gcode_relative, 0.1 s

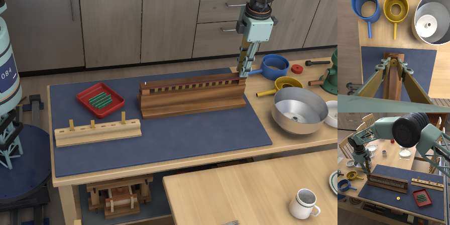R 1032 220 163, 0 0 -100, 42 -91 0, 25. Base. Camera 1019 -1042 1081, -14 70 -69, 96 27 8

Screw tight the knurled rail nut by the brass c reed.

G91 G1 X0.0 Y0.0 Z0.0 A0.0 B0.0 C0.0 S0.0
